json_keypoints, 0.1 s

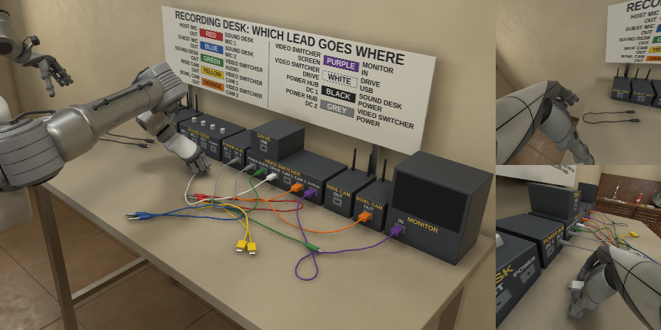R 706 -4 867, 42 0 -91, 0 -100 0, 13, tips 16 30 122, 18 72 124, 7 47 80, -11 43 71. L 501 438 1093, 27 -33 -91, -77 -64 0, 104, tips 9 10 133, 25 -112 135, 6 -113 135, -11 -113 131. Base. Camera -237 -1087 1609, 65 61 -45, 68 -73 0
{"right": {"points": [655.7, -3.8, 976.3, 706.2, 12.9, 867.4, 706.3, -20.6, 867.5], "thumb": [16.2, 29.7, 122.2], "index": [17.9, 71.5, 123.7], "middle": [7.0, 47.2, 80.3], "ring": [-10.7, 43.4, 71.1]}, "left": {"points": [468.5, 477.3, 1201.8, 453.5, 398.7, 1093.0, 548.7, 477.7, 1093.2], "thumb": [8.8, 9.9, 133.1], "index": [24.9, -112.5, 134.8], "middle": [6.5, -112.6, 135.3], "ring": [-11.4, -113.2, 131.3]}, "base": [0.0, 0.0, 0.000]}

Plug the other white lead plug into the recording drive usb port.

{"right": {"points": [643.1, -4.4, 989.5, 693.6, 12.4, 880.6, 693.6, -21.4, 880.7], "thumb": [16.2, 29.1, 122.2], "index": [18.3, 71.8, 123.8], "middle": [7.0, 47.3, 80.5], "ring": [-10.7, 43.4, 71.2]}, "left": {"points": [468.3, 477.3, 1201.9, 453.3, 398.8, 1093.1, 548.5, 477.8, 1093.3]}, "base": [0.1, 0.0, 0.000]}
